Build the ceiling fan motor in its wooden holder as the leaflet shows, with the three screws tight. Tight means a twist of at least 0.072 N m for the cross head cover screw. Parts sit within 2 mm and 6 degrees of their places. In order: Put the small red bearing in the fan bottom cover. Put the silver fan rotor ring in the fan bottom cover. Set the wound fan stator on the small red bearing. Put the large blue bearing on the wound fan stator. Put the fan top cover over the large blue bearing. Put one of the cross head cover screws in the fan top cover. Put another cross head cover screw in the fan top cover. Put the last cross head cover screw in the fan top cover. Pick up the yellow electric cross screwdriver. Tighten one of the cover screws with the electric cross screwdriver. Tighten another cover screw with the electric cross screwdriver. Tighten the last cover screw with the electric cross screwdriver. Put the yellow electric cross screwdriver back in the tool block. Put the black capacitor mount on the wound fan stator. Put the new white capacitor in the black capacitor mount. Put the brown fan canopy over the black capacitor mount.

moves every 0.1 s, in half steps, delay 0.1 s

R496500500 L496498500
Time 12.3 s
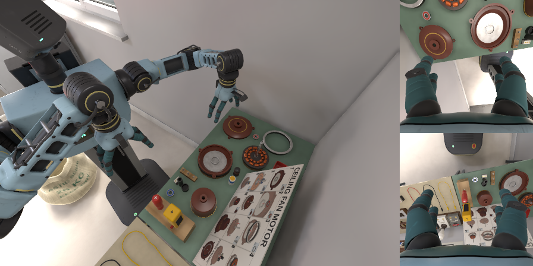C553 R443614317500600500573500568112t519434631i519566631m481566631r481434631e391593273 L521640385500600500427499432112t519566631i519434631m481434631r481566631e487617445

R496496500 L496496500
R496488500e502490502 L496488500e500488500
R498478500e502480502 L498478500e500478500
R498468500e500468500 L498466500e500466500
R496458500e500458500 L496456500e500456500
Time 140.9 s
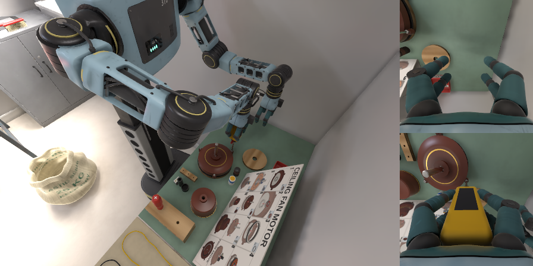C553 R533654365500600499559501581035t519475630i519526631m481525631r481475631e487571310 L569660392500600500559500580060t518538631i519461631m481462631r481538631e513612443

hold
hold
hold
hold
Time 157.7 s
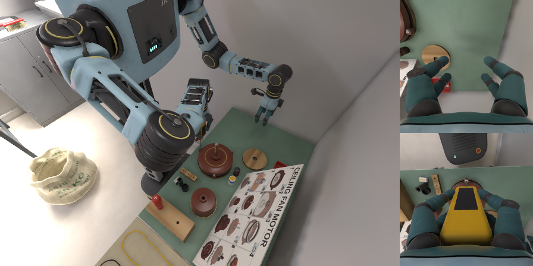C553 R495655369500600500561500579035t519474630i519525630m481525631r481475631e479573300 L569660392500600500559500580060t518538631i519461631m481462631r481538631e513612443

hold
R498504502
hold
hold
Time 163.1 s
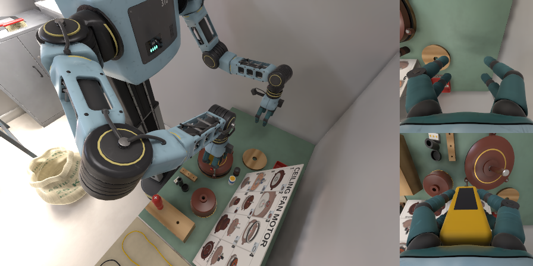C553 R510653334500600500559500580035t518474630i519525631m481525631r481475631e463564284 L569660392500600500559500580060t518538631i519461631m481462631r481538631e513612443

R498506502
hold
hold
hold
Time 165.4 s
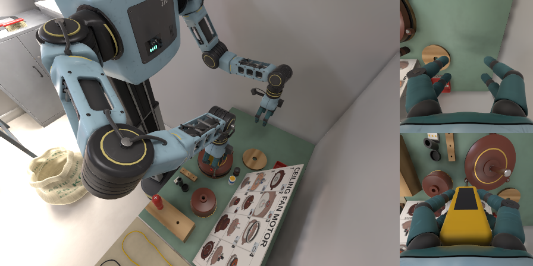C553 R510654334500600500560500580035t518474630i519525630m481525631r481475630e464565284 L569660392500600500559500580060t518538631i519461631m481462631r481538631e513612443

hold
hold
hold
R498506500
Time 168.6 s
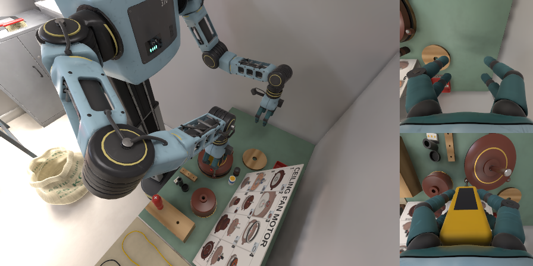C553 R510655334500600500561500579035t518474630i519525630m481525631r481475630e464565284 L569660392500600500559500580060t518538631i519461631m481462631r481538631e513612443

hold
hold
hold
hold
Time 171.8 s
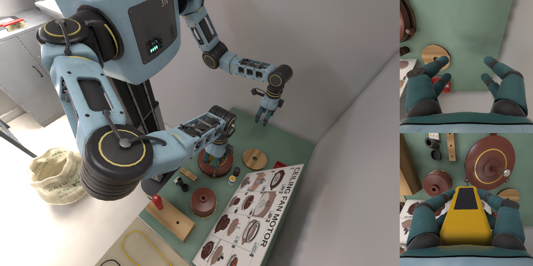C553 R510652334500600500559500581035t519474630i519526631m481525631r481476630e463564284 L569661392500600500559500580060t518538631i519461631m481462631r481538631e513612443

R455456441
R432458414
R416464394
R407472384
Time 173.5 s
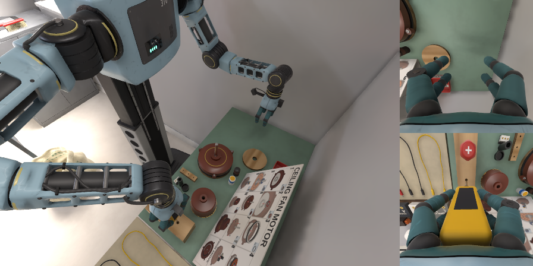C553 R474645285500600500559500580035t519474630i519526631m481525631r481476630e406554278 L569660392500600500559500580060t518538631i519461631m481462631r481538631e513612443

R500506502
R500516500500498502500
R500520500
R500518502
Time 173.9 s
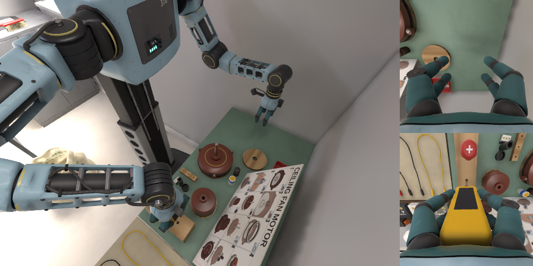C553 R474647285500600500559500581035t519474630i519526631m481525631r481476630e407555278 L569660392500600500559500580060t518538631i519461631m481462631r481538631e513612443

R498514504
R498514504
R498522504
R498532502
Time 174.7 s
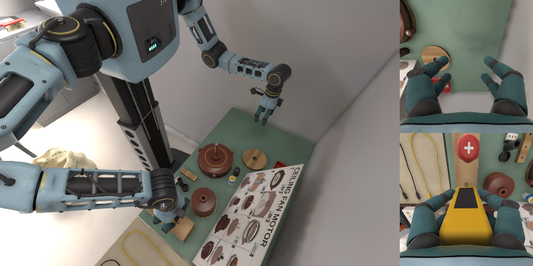C553 R474658286499600499559501581035t519474630i519526631m481525630r481476630e413557276 L569661393500600500559500580060t518538631i519461631m481462631r481538631e513612443

R498528500
R494516504
R496508506
hold
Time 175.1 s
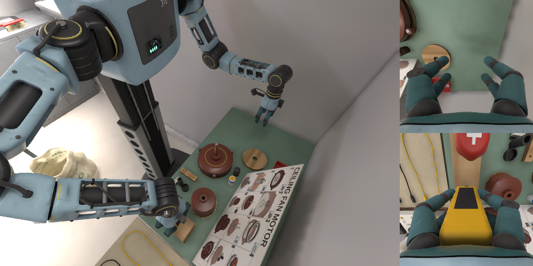C553 R474664285500600500559500581035t519474630i519526631m481525630r481476630e416559275 L569660392500600500559500580060t518538631i519461631m481462631r481538631e513612443

R500500502500500500500
hold
hold
hold
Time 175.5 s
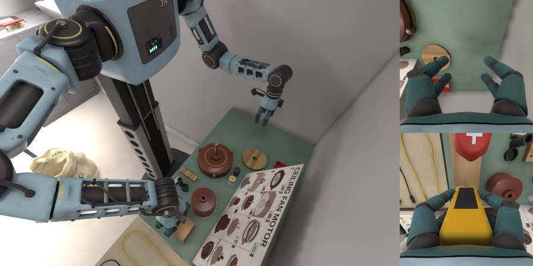C553 R474665285500600500559500581035t519474630i519526631m481524630r481476630e417559275 L569660392500600500559500580060t518538631i519461631m481462631r481538631e513612443

hold
R498496504
R498496504
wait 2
Rt499521492i500468486m500469486r500531486
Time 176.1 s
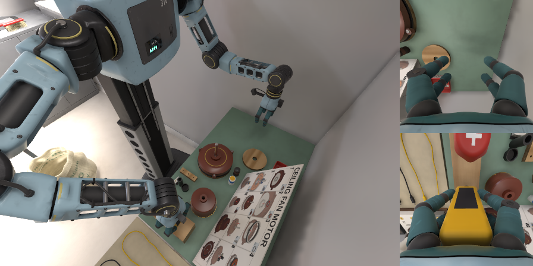C553 R474665285500600500559500581035t519474630i519526631m481525630r481475630e417559275 L569660392500600500559500580060t518538631i519461631m481462631r481538631e513612443

Rt500507498i500488497m500489497r500511497
Rt500499500i500501500m500501500r500499500
Rt500497500i500503500m500503500r500497500
Rt500495500i500505500m500504500r500496500
Rt500491500i500509500m500509500r500491500
R500498504
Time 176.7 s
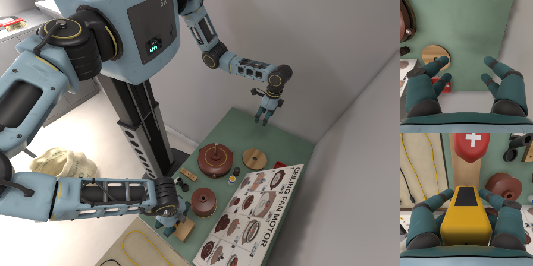C553 R474664285500600500559500581044t519470630i519530631m481529631r481471631e416559275 L569660392500600500559500580060t518538631i519461631m481462631r481538631e513612443

Rt499496500i500505500
hold
Rt499500500
hold
Rt500500501
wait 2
R498494502
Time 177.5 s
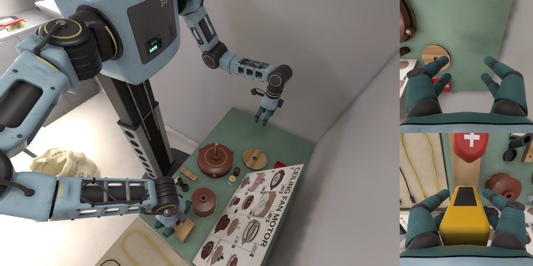C553 R474664285500600500559500581056t518464631i519536631m481536631r481464631e417559275 L569660392500600500559500580060t518538631i519461631m481462631r481538631e513612443

R498474502
R498448502
R500422502
R500404502
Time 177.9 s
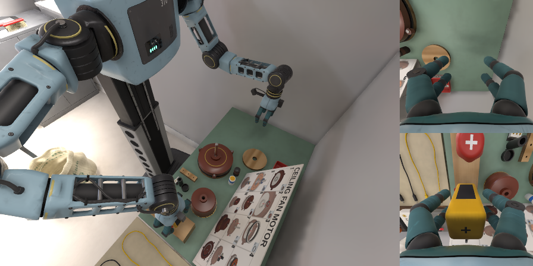C553 R474659285500600500559500581056t518464631i519536631m481536631r481464631e414558276 L569660392500600500559500580060t518538631i519461631m481462631r481538631e513612443

R500394504
R498394508
R501412530
R503438560
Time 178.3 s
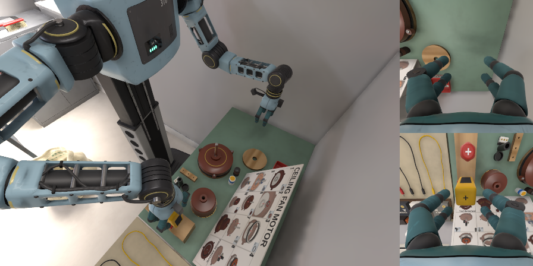C553 R474641286500600500559500581056t518464631i519536631m481536631r481464631e405554278 L569660392500600500559500580060t518538631i519461631m481462631r481538631e513612443

R506478598
R507518624
R507556632e587520474
R505582624
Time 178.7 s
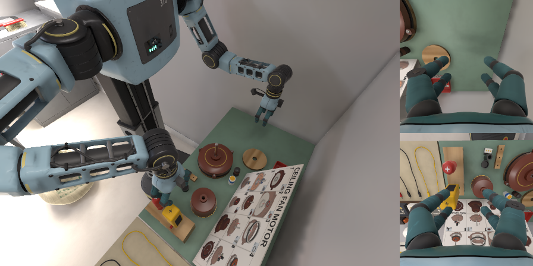C553 R475639303500600499559501581056t518464631i519536631m481536631r481464631e407554277 L569660392500600500559500580060t518538631i519461631m481462631r481538631e513612443

R504602606
R502620590
R500632572
R499636554
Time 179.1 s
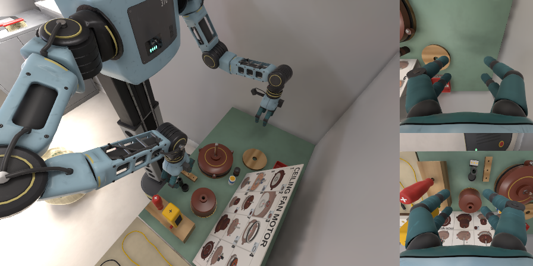C553 R476657320499600499559501581056t518464631i519536631m481536631r481464631e427562274 L569660392500600500559500580060t518538631i519461631m481462631r481538631e513612443

R499620536e567566524
R498598520e547550523
R498566510e528534517
R498542504e514520510
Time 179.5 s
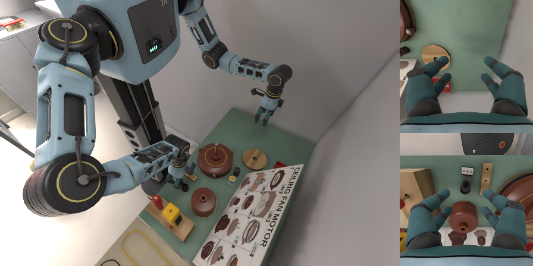C553 R476678326499600500559501581056t518464631i519536631m481536631r481464631e441574278 L569660392500600500559500580060t518538631i519461631m481462631r481538631e513612443

hold
hold
hold
hold
R498500502
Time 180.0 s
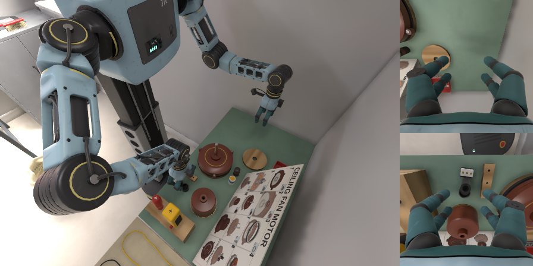C553 R476682327500600500559500581056t518464631i519536631m481536631r481464631e442577280 L569660392500600500559500580060t518538631i519461631m481462631r481538631e513612443

Rt500506499i500494500m500494500r500506500
Rt500503500i500496500m500496500r500504500
R498500500t500512498i500481497m500481497r500518497
Rt500505500i500495500m500495500r500505500
Rt500505501i500496501m500496501r500504501
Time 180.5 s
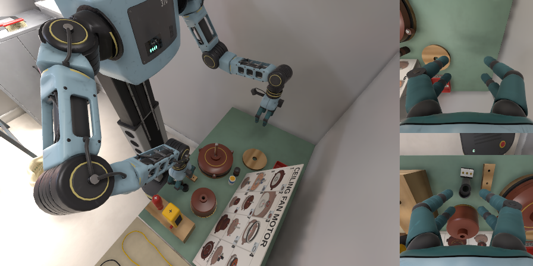C553 R476682327500600500559500581038t518472630i519526630m481526630r481474630e442577280 L569660392500600500559500580060t518538631i519461631m481462631r481538631e513612443

Rt500502500i500497500m500498500r500502500
R500500502t500512497i500481494m500481495r500519495
Rt500502500i500499500m500499500r500501500
Rt500506499i500492498m500492498r500508498
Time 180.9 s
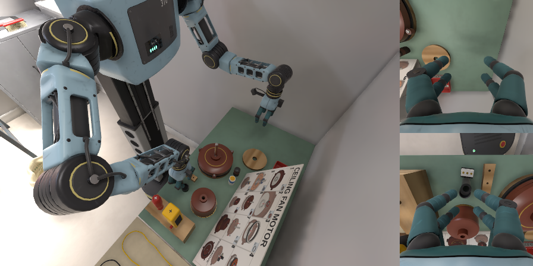C553 R476682327500600500559500581021t518480629i519517629m481517629r481483629e442577280 L569660392500600500559500580060t518538631i519461631m481462631r481538631e513612443

Rt500495502i500509503m500508503r500492503
R498504502i500506502m500506502
R498520500t500496501
R498538500500502498500
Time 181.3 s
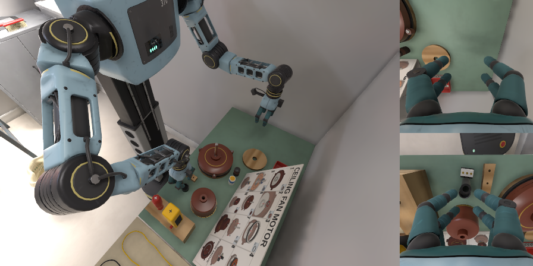C553 R476683327500600500559500581029t518477631i519522631m481522631r481478631e443577280 L569660392500600500559500580060t518538631i519461631m481462631r481538631e513612443

R498544500
R498538500
R498522502500500500500
R498510500
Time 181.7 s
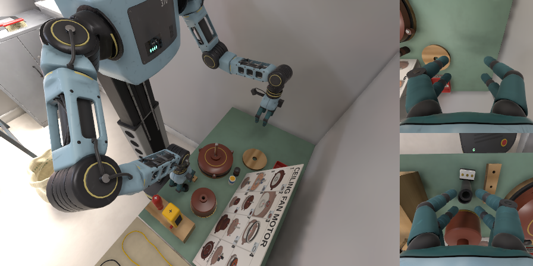C553 R476690326500600500560500580031t518476631i519523631m481524631r481476631e444581282 L569660392500600500559500580060t518538631i519461631m481462631r481538631e513612443

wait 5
R498500500
hold
hold
R500500500
hold
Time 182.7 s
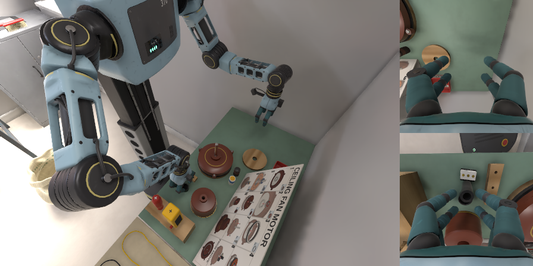C553 R476691326500600500559500580031t518476631i519523631m481524631r481476631e444581282 L569660392500600500559500580060t518538631i519461631m481462631r481538631e513612443

hold
Rt500505500i500495500m500495500r500506500
hold
Rt500505500i500495500m500495500
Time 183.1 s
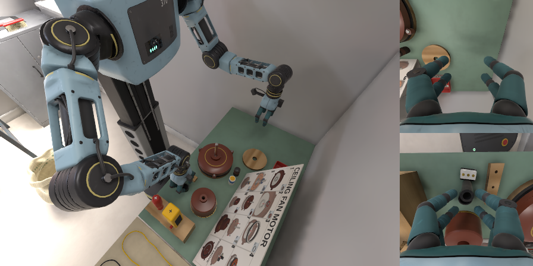C553 R476691326500600500559500580027t518478631i519522631m481522631r481479631e444581282 L569660392500600500559500580060t518538631i519461631m481462631r481538631e513612443

Rt500505500i500495500m500495500r500506500
Rt500505500i500495500m500495500r500506500
Rt500505500i500495500m500495500r500506500
Rt500499500i500500499m500495500r500506500
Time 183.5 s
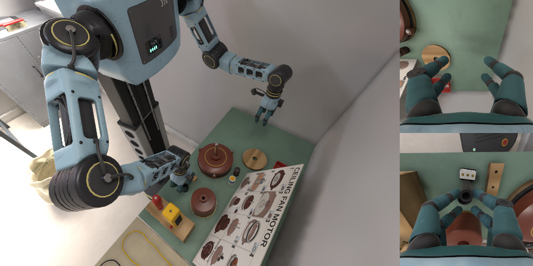C553 R476691326500600500559500580018t518483631i519518632m481516631r481485631e444581282 L569660392500600500559500580060t518538631i519461631m481462631r481538631e513612443

Rm500495500r500506500
Rt500499499i500500499m500495500r500506500
Rm500495500r500506500
Rm500495500
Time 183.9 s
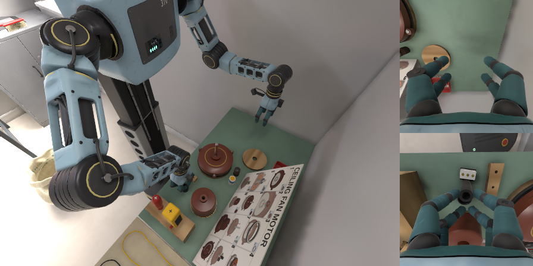C553 R476691326500600500559500580020t518482631i519518631m481510631r481492631e444581282 L569660392500600500559500580060t518538631i519461631m481462631r481538631e513612443

Rm500495500
Rt500503499i500496499m500496498r500504498
Rt500506498i500491497m500492495r500509495
R498496502
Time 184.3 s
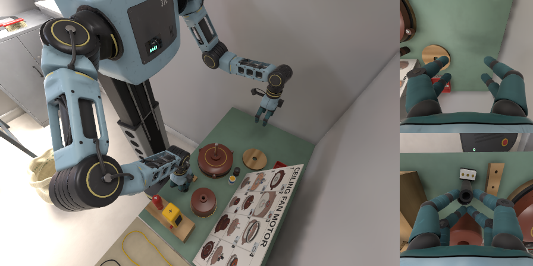C553 R476691326500600500559500580019t518483631i519518631m481507631r481494631e444581282 L569660392500600500559500580060t518538631i519461631m481462631r481538631e513612443

R500482504m500493497
R506462506500504500500
R520434518500518500500
R535414529500538500500
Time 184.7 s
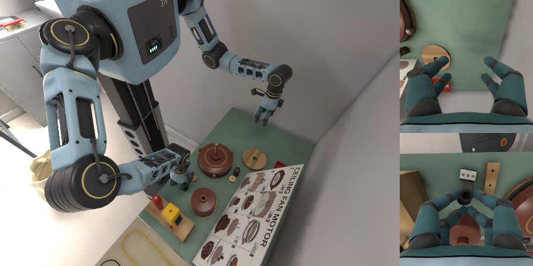C553 R477687326500600500561500579017t518483630i519517631m481507631r481495630e444580282 L569660392500600500559500580060t518538631i519461631m481462631r481538631e513612443

R549402541500558500500e516478496
R555400545500574500500e524484499
R559402549500582500500e534490505
R561404551500586500500
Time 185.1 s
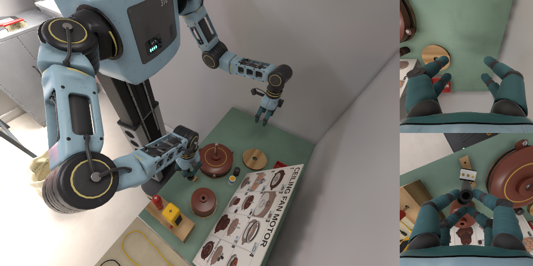C553 R485670333501600500585499553017t518483630i519517630m481507631r481495630e445576280 L569660392500600500559500580060t518538631i519461631m481462631r481538631e513612443

R563406553500586500500
R565410555500586500500
R569414556500586500500
R571424558500586500500
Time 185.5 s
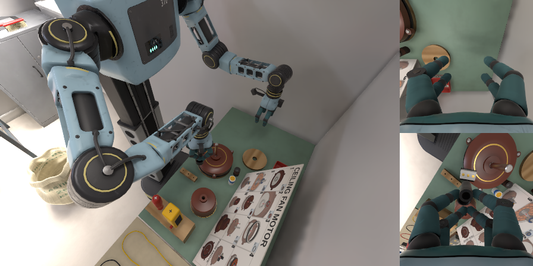C553 R497654342500600500600500503017t518483630i519517630m481507631r481495630e452576282 L569660392500600500559500580060t518538631i519461631m481462631r481538631e513612443

R567448556500578500500e567510540
R557476549500564500500e559512541
R539502533500546500500
R518514518500530498500
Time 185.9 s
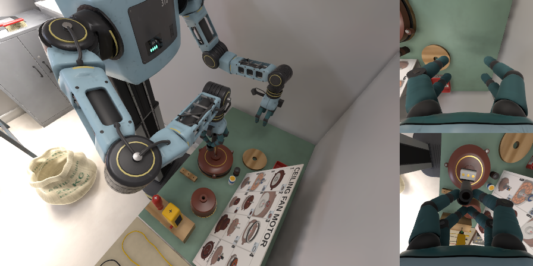C553 R509646351499600500591500459017t518483630i519517630m481507631r481495630e464578289 L569661392500600500559500580060t518538631i519461631m481462631r481538631e513612443

R504514506500516498500
hold
hold
hold
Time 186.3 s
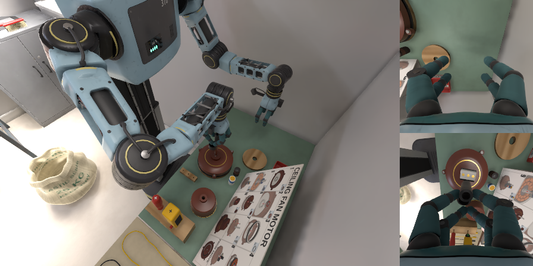C553 R510648352500600500587500450017t518483630i519517630m481507631r481495630e466580292 L569660392500600500559500580060t518538631i519461631m481462631r481538631e513612443

hold
R500502498500494500500
R502504496502488500500
R500508498
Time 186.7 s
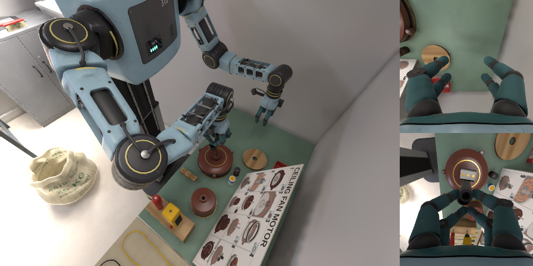C553 R510648352500600500588500452017t518483630i519517630m481507631r481495630e466580291 L569661392500600500559500580060t518538631i519461631m481462631r481538631e513612443

R500512500
R498514500500498500500
R498516500
R498530502
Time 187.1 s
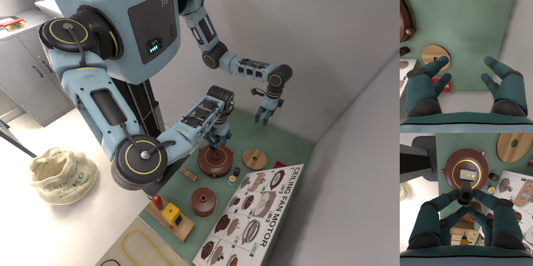C553 R511650352500600500589500455017t518483630i519517630m481507631r481495630e466580292 L569660392500600500559500580060t518538631i519461631m481462631r481538631e513612443

R498544502
R496560502
R496568500
R496570502500500498500
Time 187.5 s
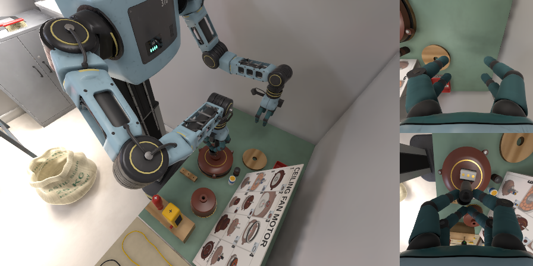C553 R510659352499600500589501455017t518483630i519517630m481507631r481495630e465583293 L569660392500600500559500580060t518538631i519461631m481462631r481538631e513612443

R498564502
R498550502e502514514
R498532502
R498516500
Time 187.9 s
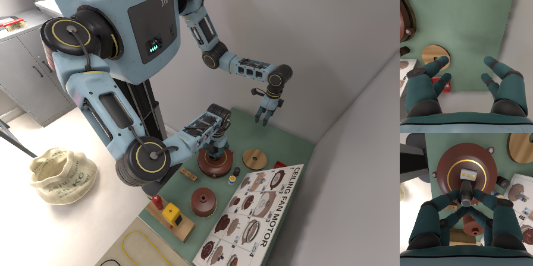C553 R510670352500600500589500455017t518484630i519517630m481507631r481495630e465588296 L569660392500600500559500580060t518538631i519461631m481462631r481538631e513612443

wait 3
Rt500503499i500494498m500494497r500506497
Rt500501499i500498499m500498499r500502499
Rt500499500i500501500m500501500r500499500
Rt500497500i500503500m500503500r500497500
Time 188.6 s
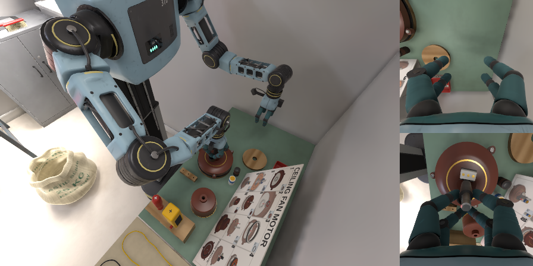C553 R510671352500600500589500455018t518483630i519517631m481508631r481495631e465588297 L569661392500600500559500580060t518538631i519461631m481462631r481538631e513612443

Rt500495500i500505500m500505500r500495500
Rt500492500i500508500m500514500r500484500
Rt500496500i500504500
Rt500499501r500488500
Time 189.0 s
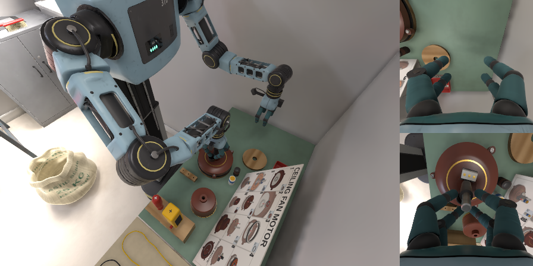C553 R510671352500600500589500455030t518476630i519523631m481516631r481486631e465588297 L569660392500600500559500580060t518538631i519461631m481462631r481538631e513612443

hold
hold
R498474502t500497500i500502500m500504500r500496500
R498448500t500497500
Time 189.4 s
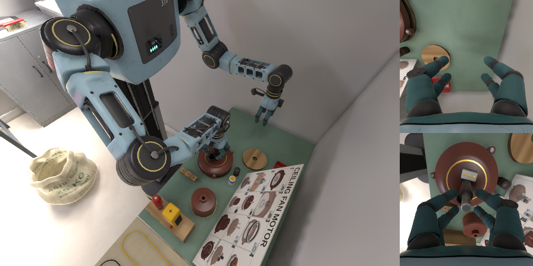C553 R510671352500600500589500455031t518477631i519524631m481523631r481477631e465588297 L569660392500600500559500580060t518538631i519461631m481462631r481538631e513612443

R498422500
R500416496
R513432478
R531462453500498502500
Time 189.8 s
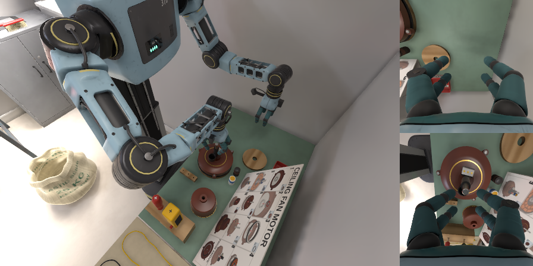C553 R511658351501600500589499455035t518474631i519526631m481526631r481474631e465584293 L569660392500600500559500580060t518538631i519461631m481462631r481538631e513612443

R552504423500496502500e500478486
R564540405500494500500
R566574402500492500500
R556598413498492498500
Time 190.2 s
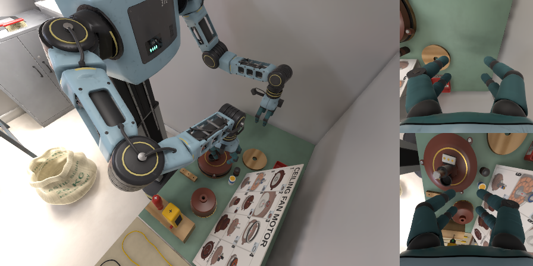C553 R520660338500600501591501457036t518474631i519526631m481526631r481474631e464581291 L569660392500600500559500580060t518538631i519461631m481462631r481538631e513612443

R541610437498492498500
R525608457498494498500
R511586478
R504558490
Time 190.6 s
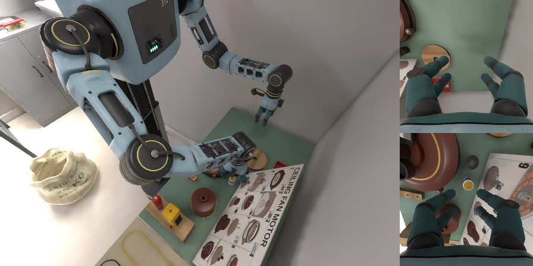C553 R527678327499600500592501461036t518474631i519526631m481526631r481474631e467586296 L569660392500600500559500580060t518538631i519461631m481462631r481538631e513612443

R498530498
R498512502500498498500
hold
hold
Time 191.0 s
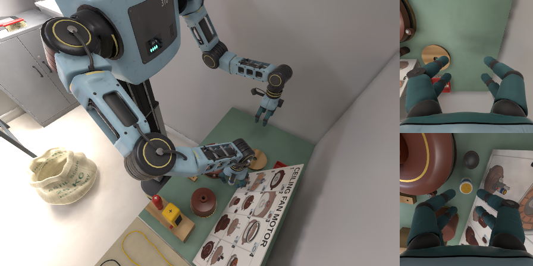C553 R528684326499600500593501462036t518474631i519526631m481526631r481474631e467590300 L569660392500600500559500580060t518538631i519461631m481462631r481538631e513612443

hold
R498518500
R498534500498500498500e508510520
R498540500e511514524
R498532502
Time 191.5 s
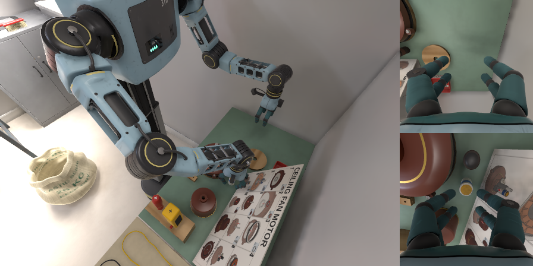C553 R528687326500600500593500462036t518474631i519526631m481526631r481474631e468591301 L569660392500600500559500580060t518538631i519461631m481462631r481538631e513612443

R498520502
hold
hold
hold
